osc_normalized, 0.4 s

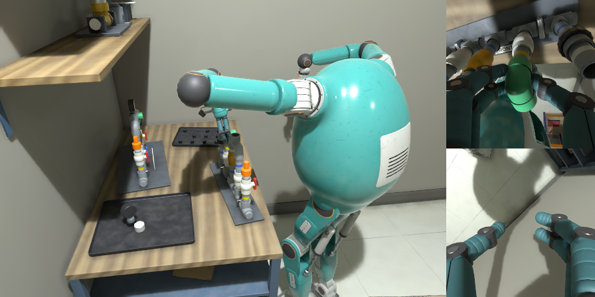R 404 -250 143, 1 1 -100, 95 31 1, 37, tips 0 -28 145, 12 26 146, -12 26 147. L 273 312 200, -21 -15 -97, 77 -64 -7, 21, tips 0 18 144, 12 -23 146, -12 -17 146. Base. Camera -591 939 745, 72 -50 -49, -58 -81 -3

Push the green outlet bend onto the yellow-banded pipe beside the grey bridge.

[0.000, 0.000, 0.000, 0.000, 0.000, 0.000, 0.40, 0.000, 0.000, 0.000, 0.000, 0.000, 0.000, 0.000, 0.000, 0.000, 0.011, 0.001, 0.027, 0.000, 0.000, 0.000, 0.54, 0.000, 0.124, 0.037, 0.000, -0.110, 0.027, 0.000, -0.099, 0.028, 0.000, 0.000, 0.000]
